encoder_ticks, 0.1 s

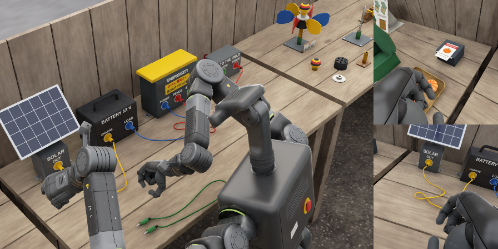R joints 129 3 -92 123 -111 94 -31, 388 103 118, 21 37 -90, 94 -34 7, 11, tips 17 29 106, 17 66 108, 7 44 74, -10 40 66, -22 39 60. L joints 150 70 -94 109 90 -97 86, 468 338 287, 21 -37 -90, -76 -64 9, 12, tips 17 -28 106, 17 -66 108, 7 -43 74, -10 -40 66, -21 -40 60. Torso joints 155. Base. Camera -244 975 1236, 38 -68 -63, -87 -49 0
3511,2080,1006,3450,784,3120,1696,11,17,29,106,17,66,108,7,44,74,-10,40,66,-22,39,60,3751,2849,984,3290,3075,949,3027,12,17,-28,106,17,-66,108,7,-43,74,-10,-40,66,-21,-40,60,155,0,0,2048

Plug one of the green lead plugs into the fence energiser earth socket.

3501,2062,994,3462,772,3127,1727,11,17,28,107,17,65,108,7,44,74,-10,40,66,-21,39,60,3751,2849,984,3290,3075,949,3027,12,17,-28,106,17,-67,107,7,-43,74,-10,-40,66,-21,-40,60,155,0,0,2048
